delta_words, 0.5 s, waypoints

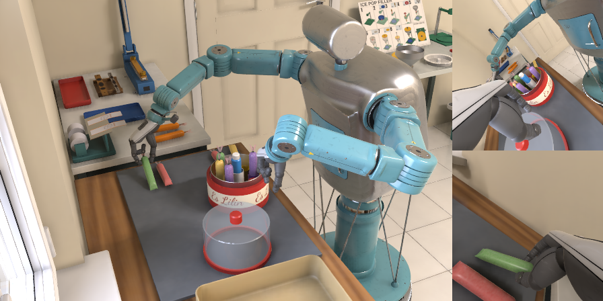R -308 859 1405, 6 98 -16, -94 0 -33, 10, tips 15 29 124, 15 65 125, 7 44 69. L 83 718 1041, 0 100 0, 44 0 -90, 16, tips 15 -25 125, 15 -69 125, 7 -43 74. Base. Camera 928, -2 51 86, 100 4 0

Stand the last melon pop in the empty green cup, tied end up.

R right 49 up 100 near 47 tipaway 5 ccw 5 tipleft 4 close 10t500504499i500496499m500500499 L right 0 open 1t500500500i500500500m500500500
